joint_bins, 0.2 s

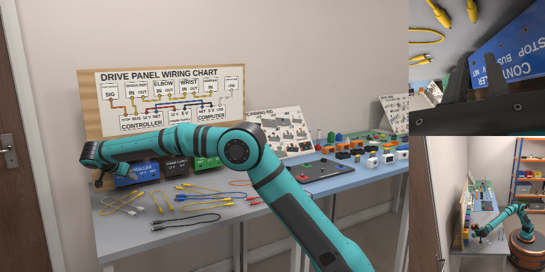R joints -55 34 68 -48 88 105, 707 641 80, 54 -51 -66, 68 73 -1, 22. Camera -416 562 517, 95 -20 -24, -22 -98 -4

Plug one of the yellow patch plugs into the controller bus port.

128 130 132 128 124 132 50
